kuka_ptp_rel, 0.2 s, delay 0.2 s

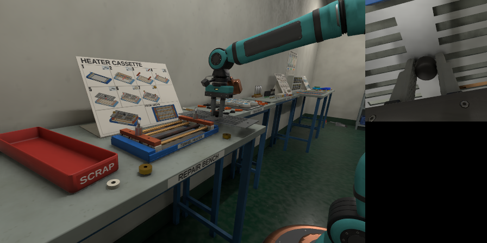R joints -26 -8 113 0 74 88, 519 220 56, 0 0 -100, 89 46 0, 27. Camera -136 673 217, 89 -39 -25, -40 -92 3

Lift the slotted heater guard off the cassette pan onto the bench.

PTP_REL {A1 0.02, A2 0.04, A3 0.18, A4 0.00, A5 -0.23, A6 -0.02}
GRIP(0.0)
